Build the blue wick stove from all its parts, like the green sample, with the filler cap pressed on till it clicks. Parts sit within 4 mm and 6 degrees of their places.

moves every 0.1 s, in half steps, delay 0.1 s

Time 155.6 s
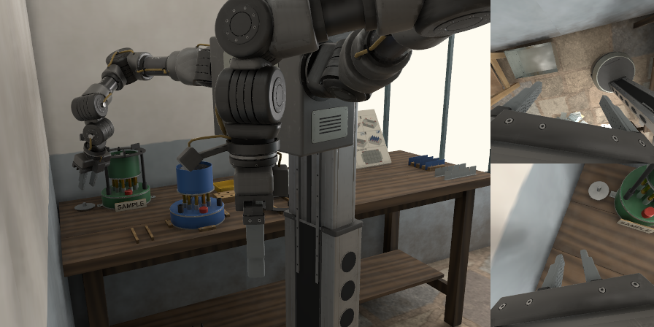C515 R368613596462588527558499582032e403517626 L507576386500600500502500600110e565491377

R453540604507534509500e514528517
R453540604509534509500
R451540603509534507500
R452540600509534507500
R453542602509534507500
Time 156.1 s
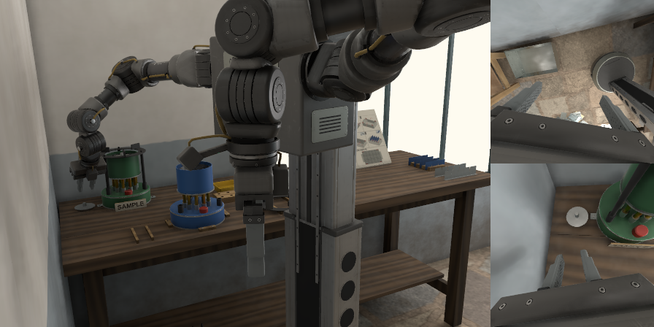C515 R356623623467583544579499561032e405524629 L507576386500600500502500600110e565491377

R454540600508534505500
R454542600508534505500
R458546590508530505500
R465552577508526503500
R478550544504516502500
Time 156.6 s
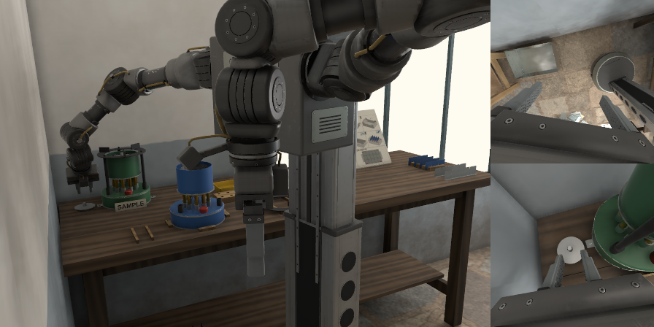C515 R345634649478578559594499535032e400534618 L507576386500600500502500600110e565491377

R489544517
R496526498500502502500
R500510496
hold
hold
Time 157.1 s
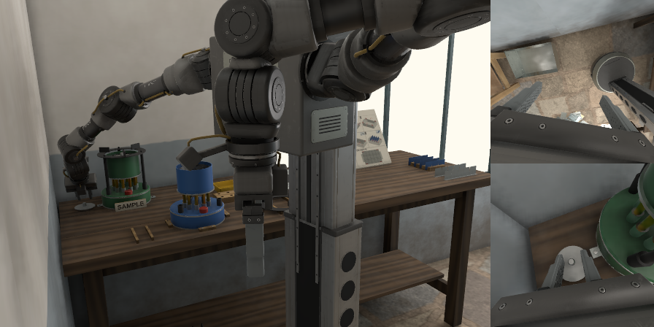C515 R342642655482576562596500528032e398547608 L507576386500600500502500600110e565491377

hold
hold
R494512499
R488526499498498500500
R490534499
R494530501500500500500
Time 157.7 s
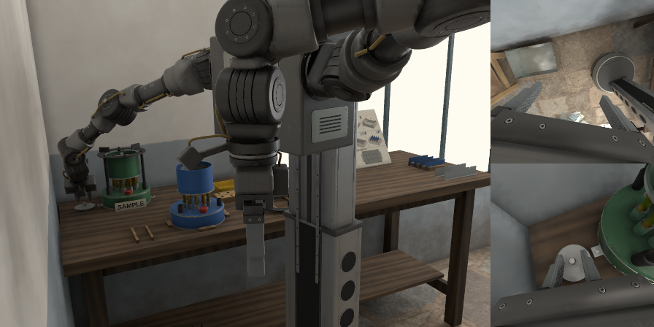C515 R340646655482577561596500528032e399553604 L507576386500600500502500600110e565491377

R500518500
hold
R500500500500500500468
hold
hold
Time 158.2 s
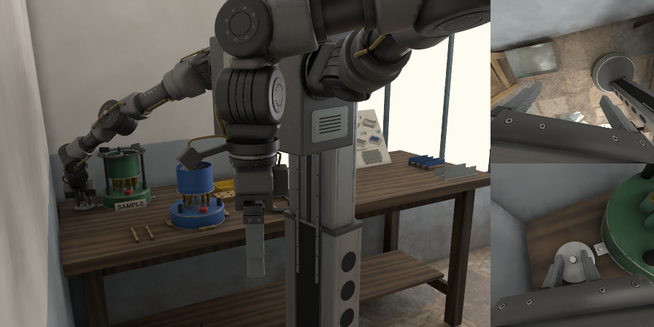C515 R340649655482577562596500528032e400557601 L507576386500600500502500600110e565491377

hold
hold
hold
R500498500
R502480498500498500500
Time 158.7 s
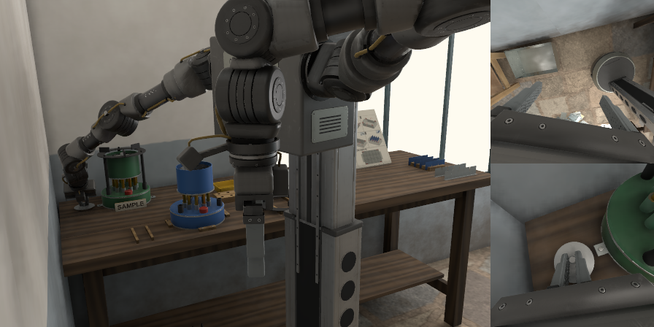C515 R340649655482577562596500528013e400557601 L507576386500600500502500600110e565491377

R504460496500496500500
R510446481500490500500
R519444462500480500500e511412583
R525442446502472502500
R529444435502466502500
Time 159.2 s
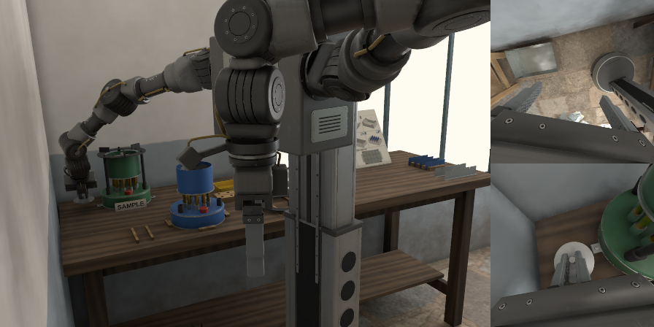C515 R342638650476576560593500537012e399541613 L507576386500600500502500600110e565491377

R532448427502462502500
R532450425502460502500
R534450423502458502500
R534450425502460502500
R534450423502460502500
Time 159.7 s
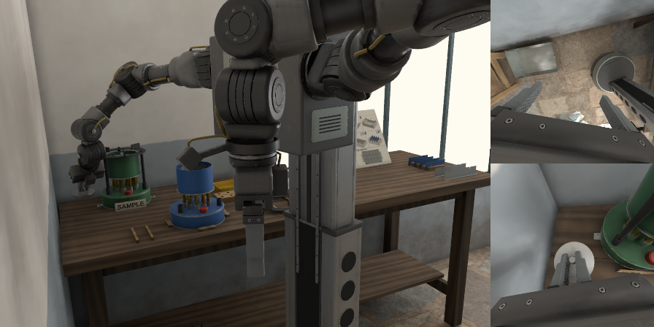C515 R350625631456575550576501566012e407528630 L507576386500600500502500600110e565491377

R534450423502460502500
R535450423502460502500
R534450423502460502500
R533450421502460502500
R535450421502460502500
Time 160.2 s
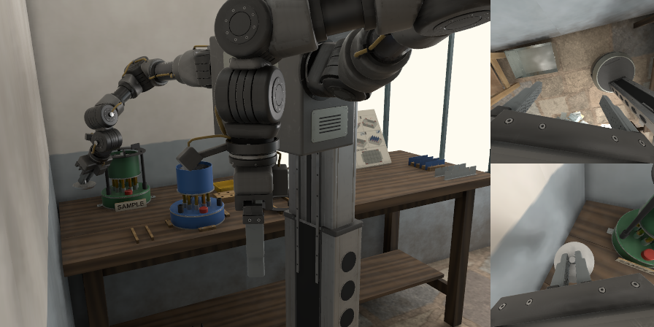C515 R359613612440573533549500587012e414524639 L507576386500600500502500600110e565491377

R535450421500460502500
R535450421500460502500
R535452423500462502500
R534454427500464502500
R529468439500470502500
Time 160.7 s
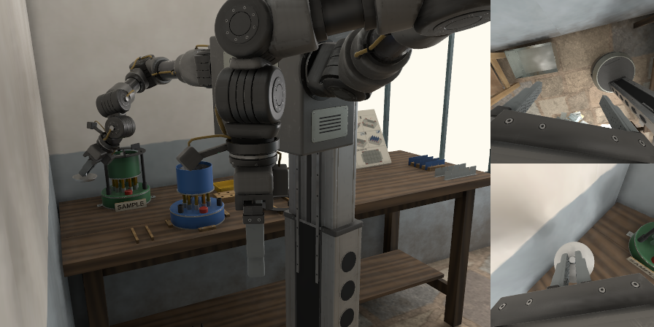C515 R368600593431571512517500599012e417522642 L507576386500600500502500600110e565491377

R518492458500480502500
R510508479500488502500
R503508492
hold
hold
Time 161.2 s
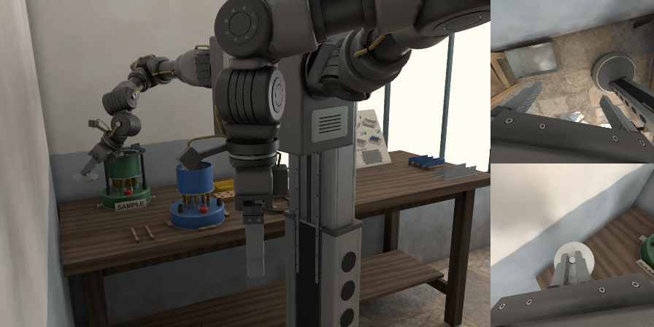C515 R371599585429570503504500600012e418522643 L507576386500600500502500600110e565491377

hold
hold
B498500495
B495500486
B492500475
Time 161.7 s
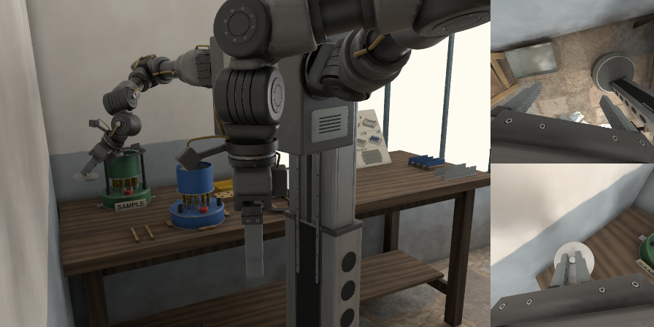C515 R372599588429570504506500600012e420522645 L505576387500600500504500600110e563491377

R503500506 L500498504 B489500466
B485501457
R502500504 L498498502 B482501448
L500498502 B479501440
R504498502 B477501435
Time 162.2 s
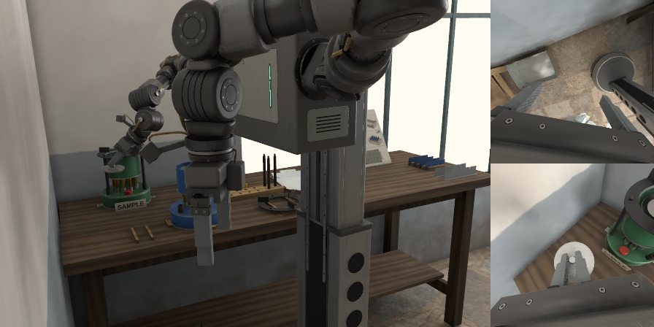C515 R388599615430570514520500598012e441522662 L490576396500600500518500598110e549491378

R504498502 B475502428
R504498502500502500500 B474502423
L500500500 B472502420
B471502418
L500500500 B471502416
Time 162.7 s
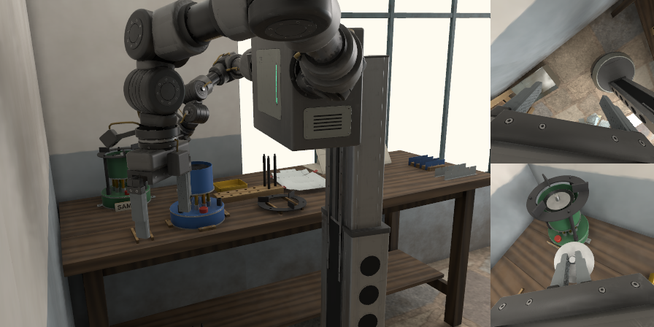C515 R434599662438571535549500587012e502522692 L465576423500600500547500588110e513491389

B472502417
R500498500 B472502418
B473502421
B474502424
L502500498 B476502430
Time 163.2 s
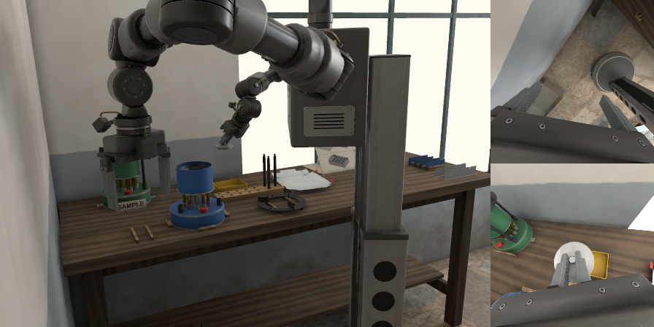C515 R484599691450571550570500571012e552522701 L451576452500600500569500573110e490491404

B478502437
B480501445
R498500498 B483501453
B487501461
R496500498 L500502496 B490501469
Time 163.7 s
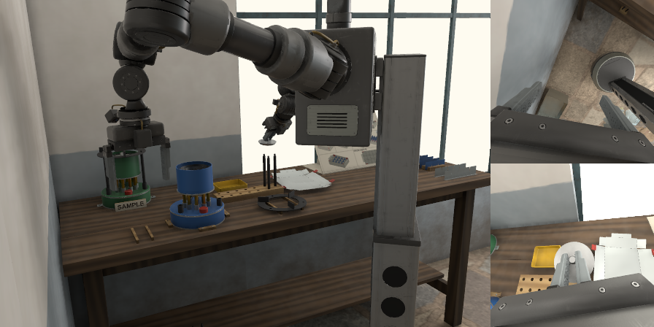C515 R528598703461570559584500555012e598522699 L446576476500600500582500557110e473491422

B493501479
B496501490
R496500498
L498500498
L498500498
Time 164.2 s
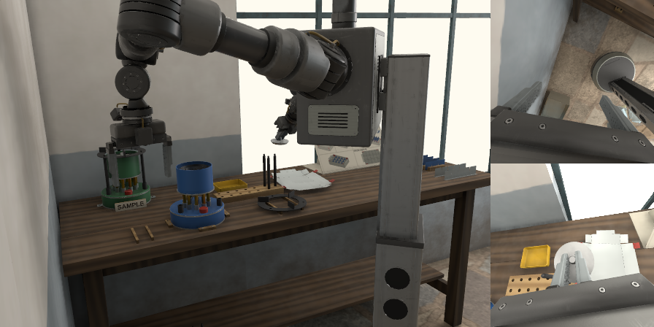C515 R538599704464570561586500551012e611522696 L446576481500600500585500553110e469491428

hold
R502498500500498500500
hold
hold
hold
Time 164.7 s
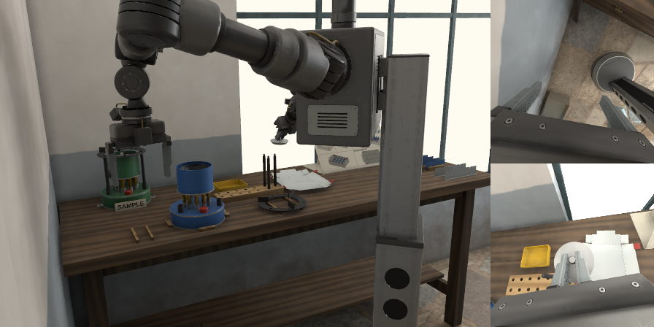C515 R538598704464570561586500551012e611522696 L446576481500600500585500553110e469491428

R483498485
R466498475
R453496468500500500500
R451496470498500498500e370486511
R453496468e354454503
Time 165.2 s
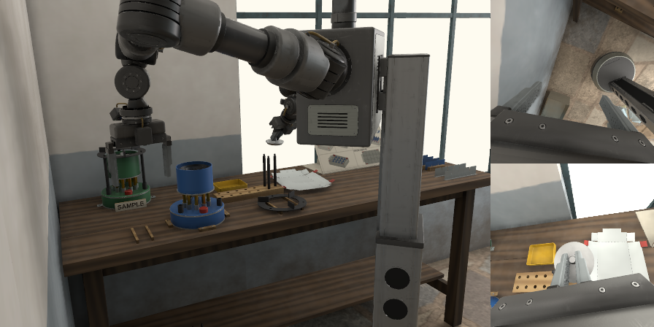C515 R531598699463571560586501552012e598523698 L445576481500600500585500553110e469491428

R455492470e347430489
R444490461e319422467
R427490448500498498500e294422439
R416490435e294426415
R409488426498498498500e316428395
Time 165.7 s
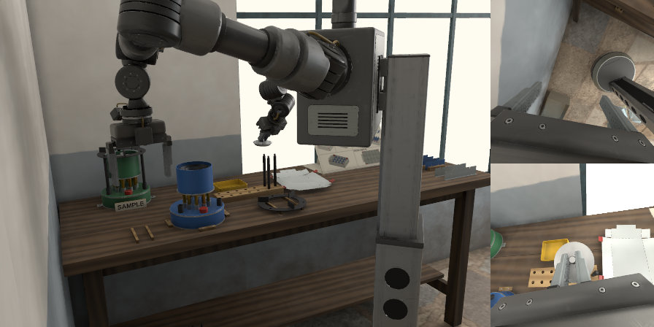C515 R517596689463571559585500553012e557508694 L446576481500600500585500553110e469491428

R411490419496498496500e354444394
R413490419496496496500e394464409
R414490415496496496500e415478419
R418490415494496499500e431484426
R418490413494494497500e441484427
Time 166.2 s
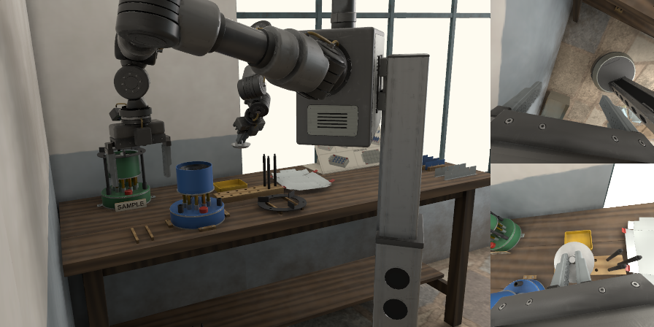C515 R495594669464574557584499555012e522496670 L445576481500600500585500553110e469491428

R420490411494494497500e450482428
R422490406494492497500e451472416
R426490406494492497500e457472417
R427488404492492495500e463480425
R429490402492492495500e468492434
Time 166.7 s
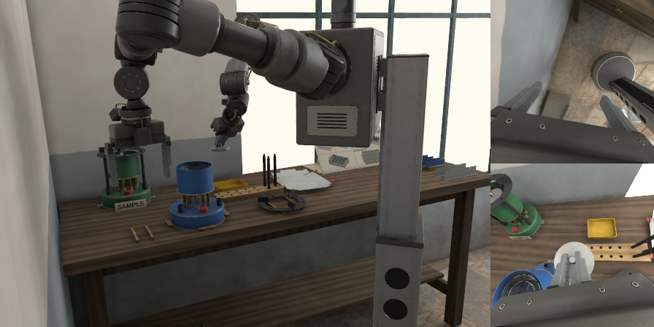C515 R476592646463578551581499559012e509491650 L445576481500600500585500553110e469491428

R431490402492492495500e470498434
R433492399492492495500e472502434
R440506407492492495500e472514436
R449530416494492497500
R467544443496494496500
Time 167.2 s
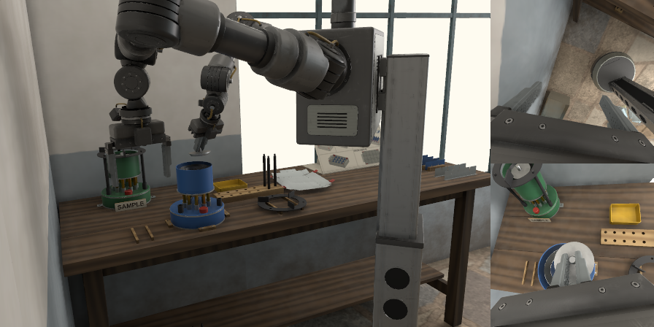C515 R459591622465583543577499564012e502490633 L445576481500600500585500553110e469491428

R481544471
R495532494498498500500e492536503
hold
hold
hold
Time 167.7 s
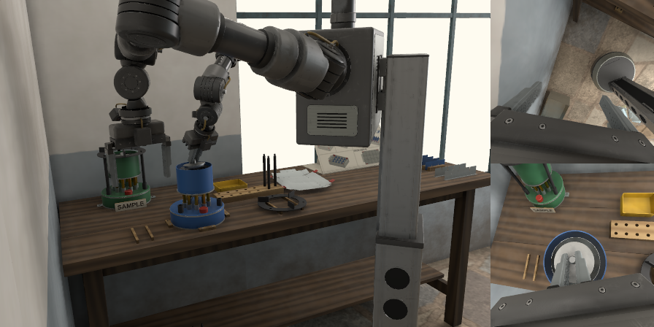C515 R456599617464584541575500566012e498499628 L445576481500600500585500553110e469491428

hold
R500500500
R500502500
R502506502500502500500
R502508500
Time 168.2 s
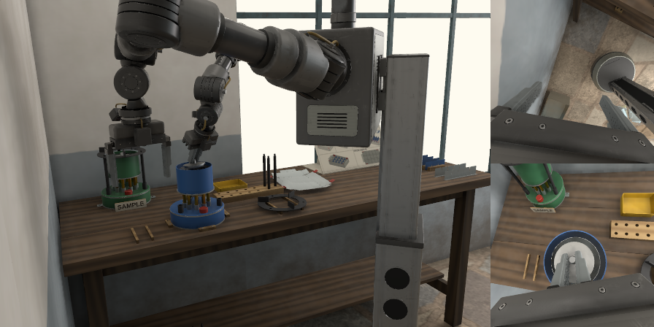C515 R456599616464584541575500566012e498499628 L445576481500600500585500553110e469491428

R502506500
R498504502
R496502504
R498504504504500504500
R502506500509500507500
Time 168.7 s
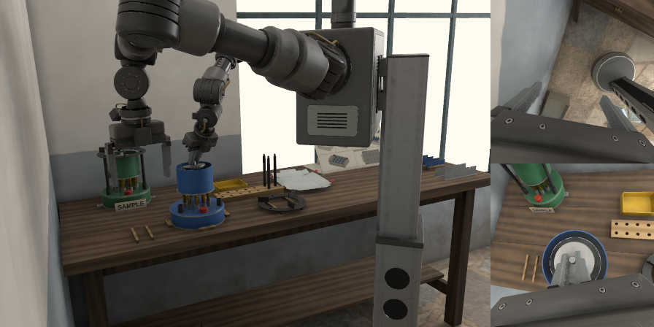C515 R456601617464584542576500565012e497501628 L445576481500600500585500553110e469491428

R504510498511500509500
R502508496511500509500
R502508496511500507500
R502506498509500507512
hold
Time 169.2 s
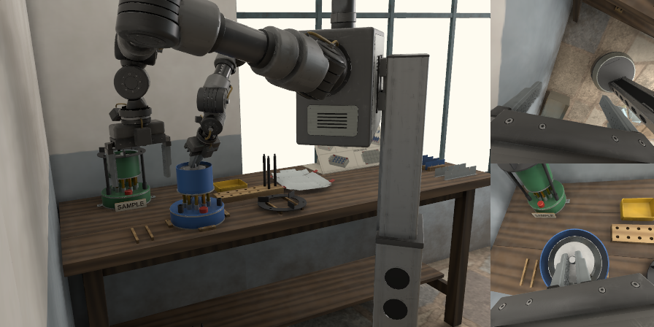C515 R456603616459577549576499565013e495505621 L445576481500600500585500553110e469491428

R502500500
hold
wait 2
R500480500
R504462504498498498500
R522450520496496496500
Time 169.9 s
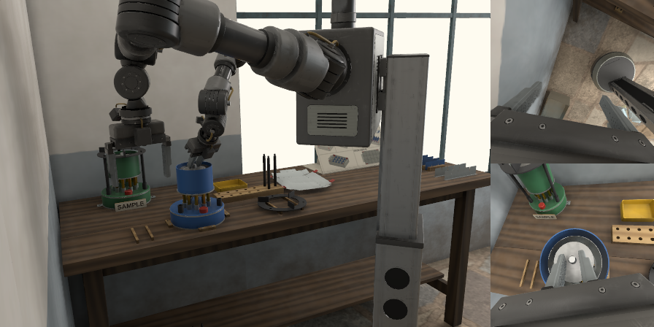C515 R456602616458576549576500565024e495504620 L445576481500600500585500553110e469491428

R544456540491494491500
R561474559487492487500
R574498572483490485500e553470622
R581512577483488483500
R583514577482488481500
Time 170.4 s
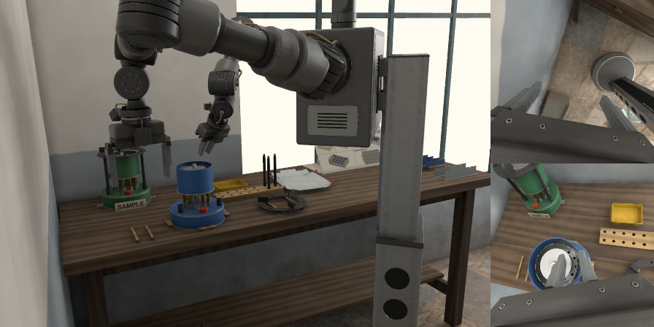C515 R467594626461583540572500570024e503494640 L445576481500600500585500553110e469491428

R583514573482488481500e590514639
R583512575484488481500e607526641
R583512575484488481500e615532629
R583512577484488481500e627540618
R583512575484488481500e631536601
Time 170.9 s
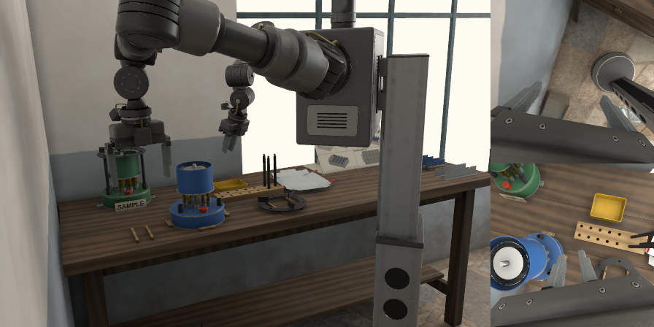C515 R490598647473594522563500578024e533499679 L445576481500600500585500553110e469491428

R583512577486490481500
R583510575486490481500
R583510573486488481500e625530553
R583510575486488479500e616536542
R583512575488488479500e601528529
